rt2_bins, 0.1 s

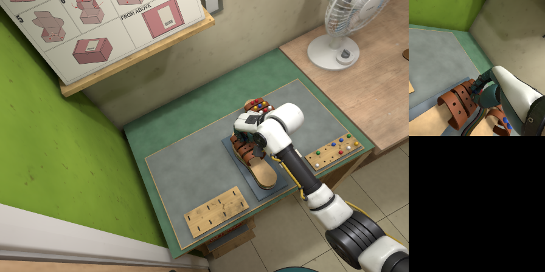R 654 -216 127, 6 2 -100, 95 32 6, 5, tips 15 35 124, 24 55 126, 7 56 125, -10 42 58, -22 41 53. Base. Camera 338 22 896, 47 -16 -87, -58 -79 -17

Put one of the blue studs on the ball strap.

0 129 128 128 128 128 128 255 128 127 128 128 128 128 128 129 128 128 128 128 128 128 128 128 128 128
